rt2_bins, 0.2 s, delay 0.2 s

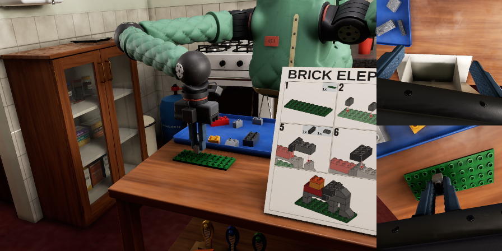R 812 40 42, 0 0 -100, -8 100 0, 14. L 581 468 318, 0 0 -100, 0 100 0, 110. Camera 1480 537 400, -74 -58 -34, -60 80 -7

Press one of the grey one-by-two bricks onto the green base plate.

0 128 129 128 130 128 129 239 128 128 128 128 128 128 0
